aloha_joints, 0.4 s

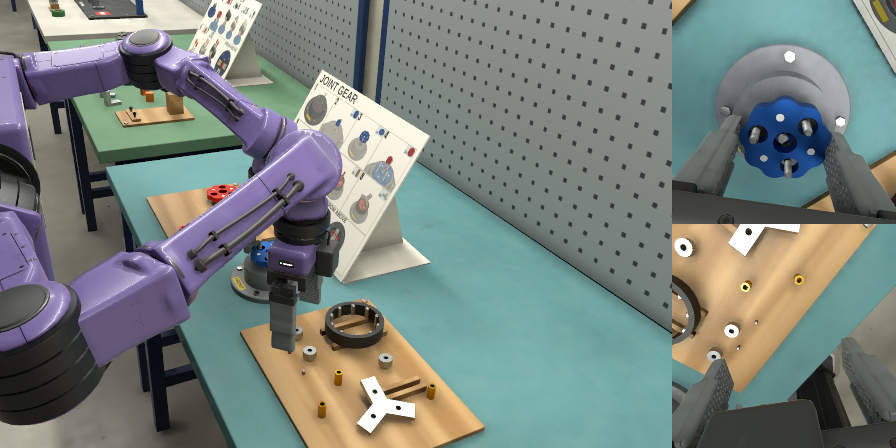R joints 152 87 39 119 55 123 -149, 402 -388 991, 0 0 -100, -67 -74 0, 94. L joints 101 -4 77 74 -47 -97 -34, 471 -109 917, 2 2 -100, 66 -75 0, 69. Torso joints 711. Base. Camera 134 -986 1490, 41 77 -48, 90 -44 6
[1.767, -0.063, 1.340, 1.286, -0.817, -1.691, -0.599, 0.74, 2.655, 1.521, 0.687, 2.082, 0.967, 2.142, -2.595, 1.00, 0.711, 0.000, 0.000, 0.000]

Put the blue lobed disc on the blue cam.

[1.768, -0.073, 1.326, 1.283, -0.830, -1.687, -0.595, 0.63, 2.654, 1.519, 0.687, 2.081, 0.970, 2.139, -2.593, 1.00, 0.711, 0.000, 0.000, 0.000]
